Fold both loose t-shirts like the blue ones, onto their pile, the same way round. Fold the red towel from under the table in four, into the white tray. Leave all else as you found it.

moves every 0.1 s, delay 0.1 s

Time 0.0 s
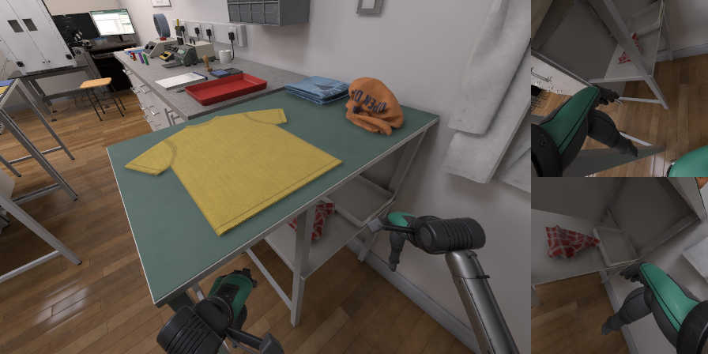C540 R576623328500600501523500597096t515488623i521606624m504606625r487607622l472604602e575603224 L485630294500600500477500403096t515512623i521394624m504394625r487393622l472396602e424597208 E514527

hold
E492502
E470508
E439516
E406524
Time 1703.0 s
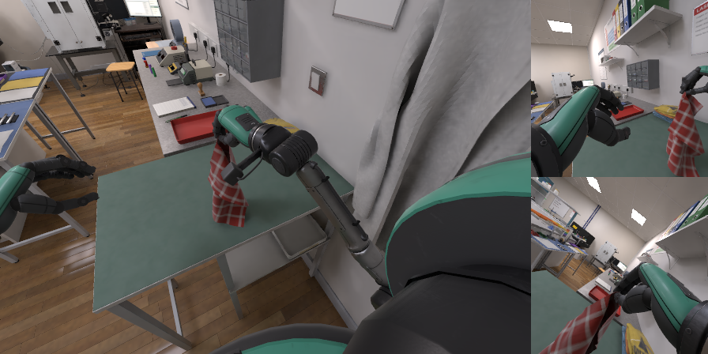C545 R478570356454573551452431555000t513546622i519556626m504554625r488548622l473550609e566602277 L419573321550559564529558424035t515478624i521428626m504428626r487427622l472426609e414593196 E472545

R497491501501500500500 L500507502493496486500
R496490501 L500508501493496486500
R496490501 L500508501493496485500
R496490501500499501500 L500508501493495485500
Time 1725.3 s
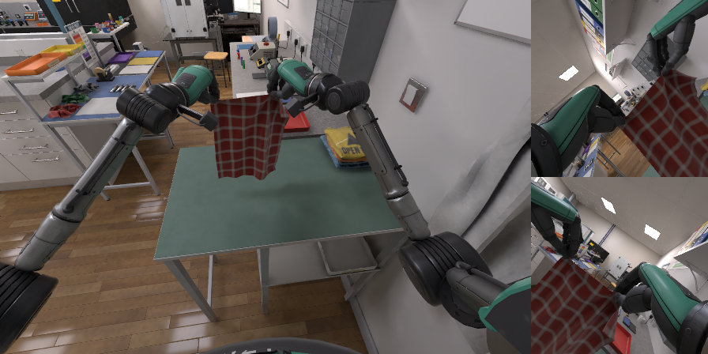C545 R509558390461571559461429559000t515546622i524555626m504553625r488548622l473550609e574587287 L470559384510570571469570436000t513456625i517447626m504450625r487453622l472451609e414579271 E492545

Ri494484493
Ri493486494
hold
R501500500i499484493
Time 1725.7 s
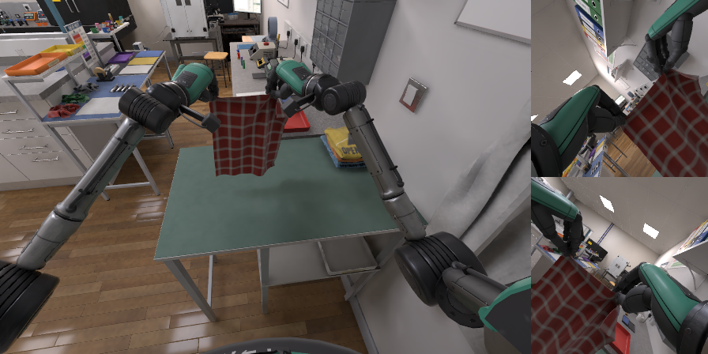C545 R508558390461571559462429559000t513547621i521553626m504553625r488548622l473550609e574587287 L470558385509569572468571437000t513456625i517447626m504450625r487453622l472451609e415579271 E492545

hold
hold
Rm501492496
Ri493486494
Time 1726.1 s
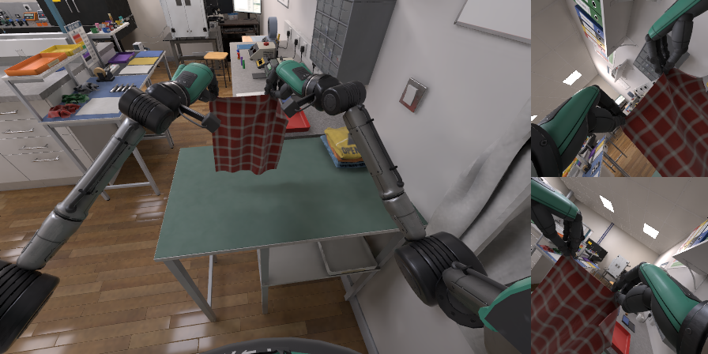C545 R508558390461571559462429559000t515547621i527552625m504553625r488548622l473550609e574587287 L470558385509569572468571437000t513456625i517447626m504450625r487453622l472451609e415579271 E492545

hold
hold
Ri497484493
hold
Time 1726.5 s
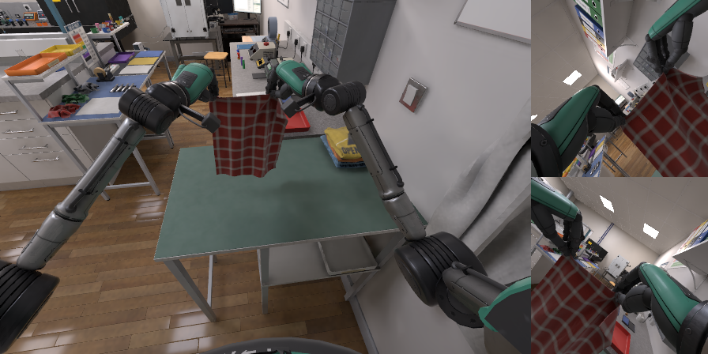C545 R508558390461571559462429559000t514548621i522553626m504553625r488548622l473550609e574587287 L470558385509569572468571437000t513456625i517447626m504450625r487453622l472451609e415579271 E492545

hold
Ri492487494
Ri492488494
Ri493487494
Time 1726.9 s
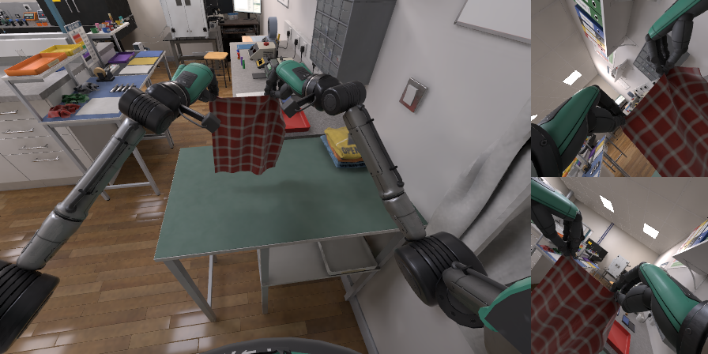C545 R508558390461571559462429559000t515548621i527551625m504554625r488548622l473550609e574587287 L470558385509569572468571437000t513456625i517447626m504450625r487453622l472451609e415579271 E492545

Ri496485493
Ri496485493
hold
Ri493486494
